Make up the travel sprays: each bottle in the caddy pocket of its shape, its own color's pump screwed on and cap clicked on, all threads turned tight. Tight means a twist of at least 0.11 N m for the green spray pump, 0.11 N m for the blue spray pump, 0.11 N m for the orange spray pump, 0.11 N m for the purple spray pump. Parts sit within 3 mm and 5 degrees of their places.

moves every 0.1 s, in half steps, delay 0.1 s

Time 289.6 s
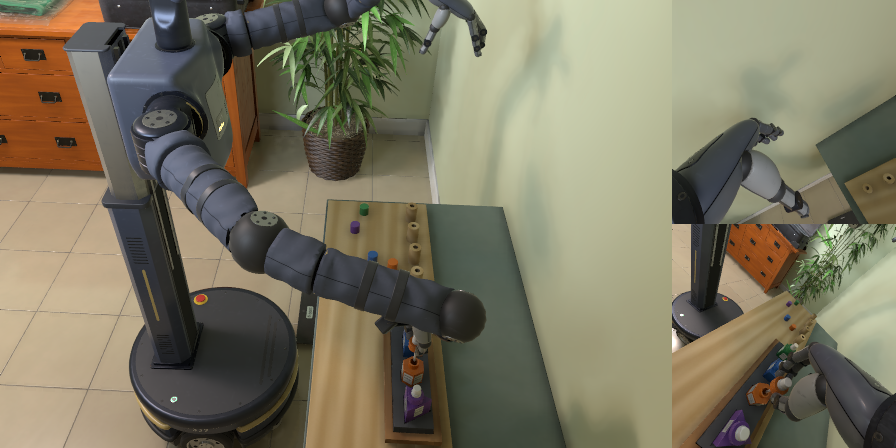C541 R539705404500600500489500599020t516528624i524564625m506563625r490543556l478542551e474648407 L565632544500600500400500503096t515512623i521394624m504394625r487393622l472396602e507631600

R500518502t501509498
R500528502500500498500t501510498i499495499m500495498
R500534500
R500532500t501509498
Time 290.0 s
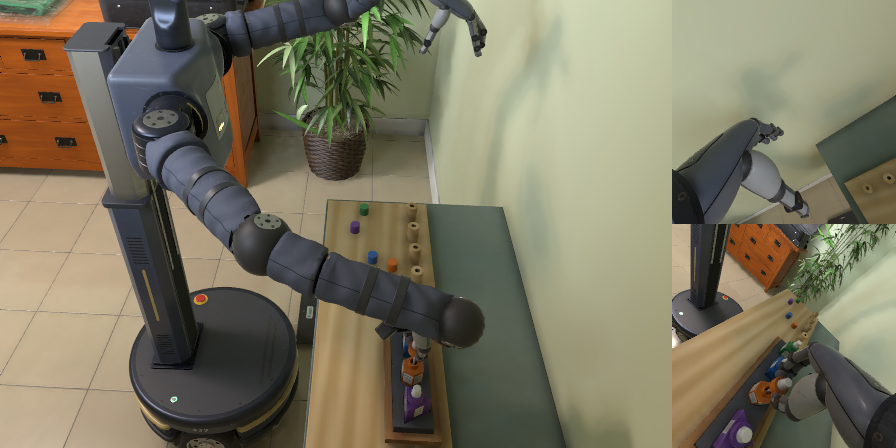C541 R540711405500600500489500599020t516528624i524564625m506563625r490543556l478542551e475650408 L565632544500600500400500503096t515512623i521394624m504394625r487393622l472396602e507631600

R500526500t501508498m500496498
R500520500t501507498i499496498
R500514500i499496499
R500512500
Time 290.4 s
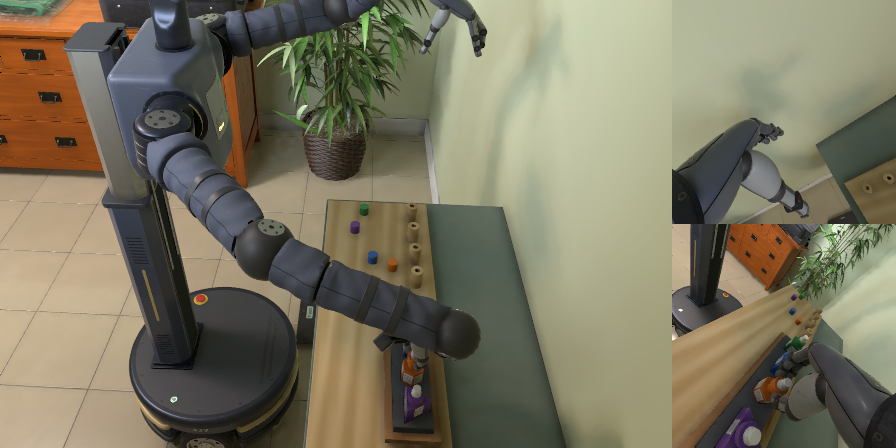C541 R540716405500600500489500599021t516528624i524564625m506563625r490543556l478542551e475652408 L565632544500600500400500503096t515512623i521394624m504394625r487393622l472396602e507631600

R498510500t501511497i499495499m499495498
R498506500t501513497i499493498m499494498
R500502500500502500500
R500502500500516500500
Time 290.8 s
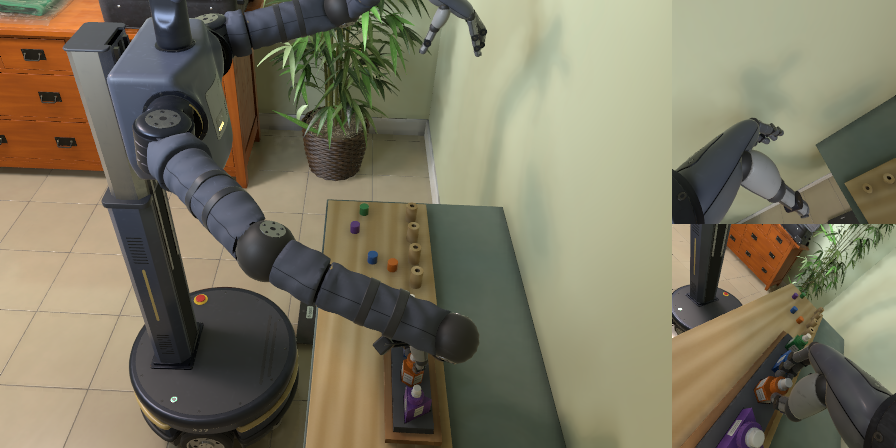C541 R539718405501600500489500599020t516528624i524564625m506563625r490543556l478542551e476653409 L565632544500600500400500503096t515512623i521394624m504394625r487393622l472396602e507631600

R500502500500534500500i499494498e463492471
R500502498500558500500
R500502498500576500500t501511497m500495498e421480450
R500502498502584500500
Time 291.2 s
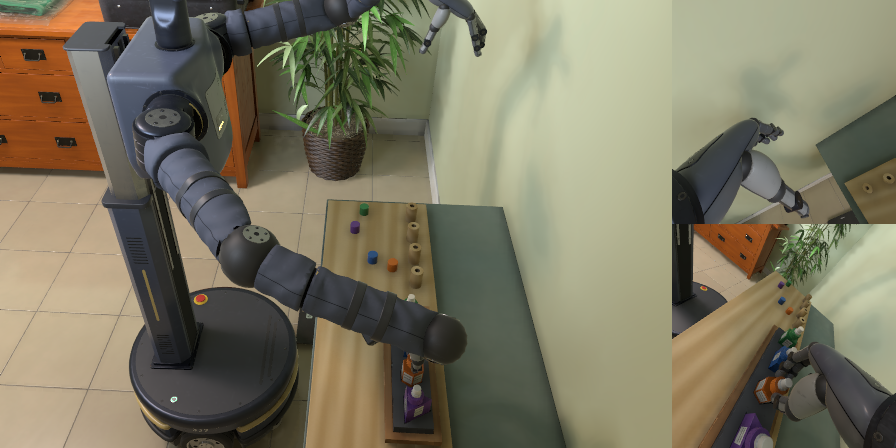C541 R540718405500600499522501598020t515529624i524564625m506563625r490543556l478542551e463650400 L565632544500600500400500503096t515512623i521394624m504394625r487393622l472396602e507631600

R500504498502586498500
R500502500500586498500
R498502498500584500500t501512497
R500504498500576500500
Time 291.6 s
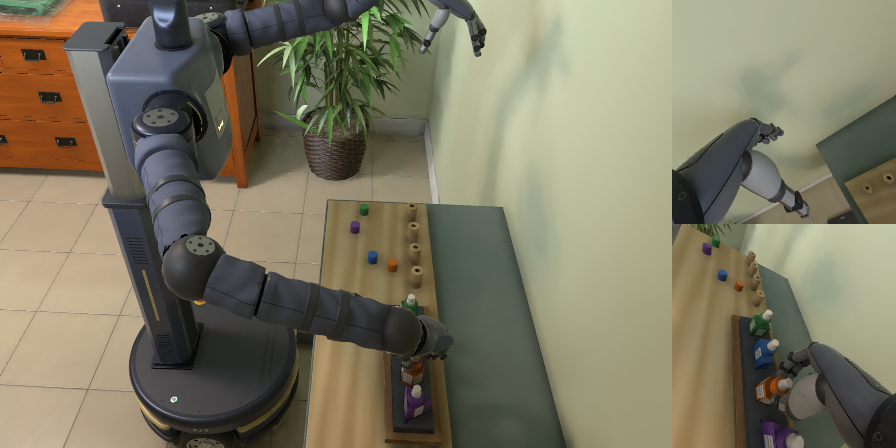C541 R539718405500600499577501564020t515528624i524564625m506563625r490543556l478542551e446648393 L565632544500600500400500503096t515512623i521394624m504394625r487393622l472396602e507631600

R500502500500568500500
R500502500500564500500
R500504500500562500500
R500504500500560500500
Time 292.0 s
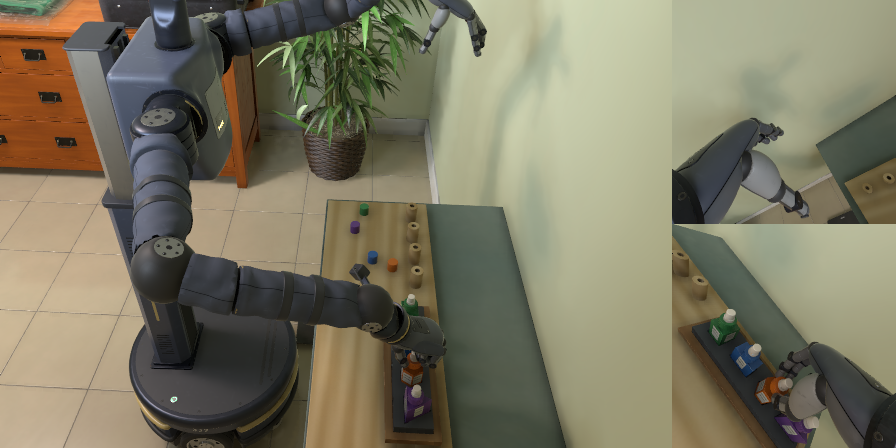C541 R539718405499600499598501518020t515528624i524563625m506563625r490543556l478542551e440647392 L565632544500600500400500503096t515512623i521394624m504394625r487393622l472396602e507631600

R500502500500562500500
R500504500500566500500
R500504500500572500500
R500502500500578500500t503513497e538496506
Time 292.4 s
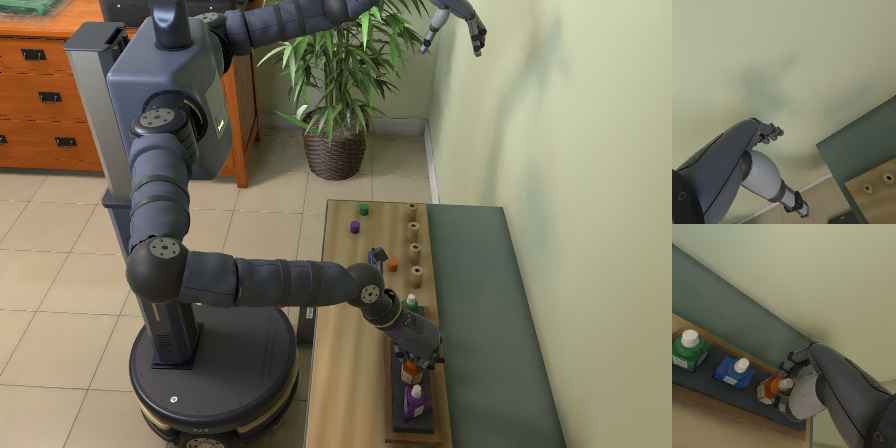C541 R539718405500600500596500471020t514529624i524563625m506563625r490543556l478542551e442647392 L565632544500600500400500503096t515512623i521394624m504394625r487393622l472396602e507631600

R502502500500584500500
R502502500498588502500
R500502500498588502500e573494525 Le500498500
R500504500500586502500
